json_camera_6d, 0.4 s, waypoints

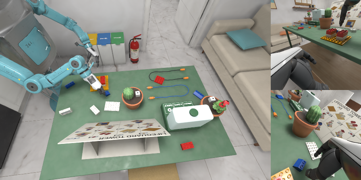R -217 3 798, 12 47 87, 59 67 -44, 27, tips 15 18 125, 15 76 126, 6 44 74. L -356 -212 1037, -19 91 36, -96 -26 14, 46, tips 15 -5 124, 15 -89 125, 6 -43 74. Base. Camera 756, 1 -52 -85
{"right": {"position": [-0.217, 0.003, 0.798], "rotation": [0.796, -0.573, 0.198, 0.593, 0.671, -0.445], "gripper": 0.027, "thumb": [0.015, 0.018, 0.125], "index": [0.015, 0.076, 0.126], "middle": [0.006, 0.044, 0.074]}, "left": {"position": [-0.356, -0.212, 1.037], "rotation": [-0.223, 0.317, -0.922, -0.956, -0.256, 0.143], "gripper": 0.046, "thumb": [0.015, -0.005, 0.124], "index": [0.015, -0.089, 0.125], "middle": [0.006, -0.043, 0.074]}, "base": [0.000, 0.000, 0.000]}

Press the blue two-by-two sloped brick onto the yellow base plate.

{"right": {"position": [-0.203, 0.015, 0.836], "rotation": [0.796, -0.573, 0.198, 0.593, 0.671, -0.445], "gripper": 0.016, "thumb": [0.015, 0.023, 0.124], "index": [0.015, 0.070, 0.125], "middle": [0.006, 0.043, 0.074]}, "left": {"position": [-0.355, -0.213, 1.037], "rotation": [-0.223, 0.317, -0.922, -0.956, -0.256, 0.143], "gripper": 0.046, "thumb": [0.015, -0.005, 0.124], "index": [0.015, -0.089, 0.125], "middle": [0.006, -0.044, 0.074]}, "base": [0.000, 0.000, 0.000]}
